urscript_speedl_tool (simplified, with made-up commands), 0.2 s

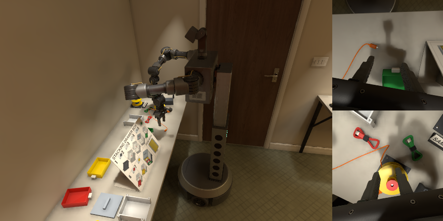R -192 911 1599, -13 99 -7, -49 0 87, 34. L -111 936 1265, 0 100 0, -48 0 -88, 58. Base. Camera 1068, -4 54 84, 100 8 0

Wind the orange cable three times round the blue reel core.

right: speedl(in_tool([-0.207, 0.078, -0.082, 0.00, 0.00, 0.00]), a=5)
right: rq_move(176)
left: speedl(in_tool([-0.002, 0.003, 0.000, 0.00, 0.00, 0.00]), a=5)
left: rq_move(120)
set_base([0.000, 0.000, 0.00])
